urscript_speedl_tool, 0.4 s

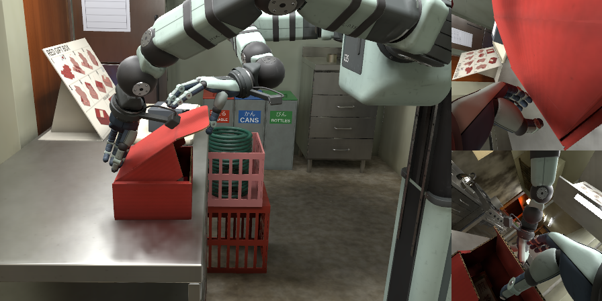R -62 217 870, -55 79 -28, -69 -62 -37, 81, tips 13 -10 103, 18 89 104, 3 89 105, -10 90 102. L -208 304 828, -32 93 -21, 16 -16 -97, 34, tips 13 -15 105, 18 -61 105, 3 -63 105, -11 -64 102. Base. Camera 1244, 1 31 95, 100 -2 0

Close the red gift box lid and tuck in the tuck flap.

speedl(in_tool([0.007, -0.082, 0.077, 0.00, 0.00, 0.00]), a=5) # right
rq_move(0) # right
set_thumb([0.000, 0.000, 0.000]) # right
set_index([0.000, 0.000, 0.000]) # right
set_middle([0.000, 0.000, 0.000]) # right
set_ring([0.000, 0.000, 0.000]) # right
speedl(in_tool([0.001, 0.000, 0.001, 0.00, 0.00, 0.00]), a=5) # left
rq_move(142) # left
set_thumb([0.000, 0.000, 0.000]) # left
set_index([-0.001, -0.003, 0.001]) # left
set_middle([0.000, 0.000, 0.000]) # left
set_ring([0.000, 0.000, 0.000]) # left
set_base([0.000, 0.000, 0.000])
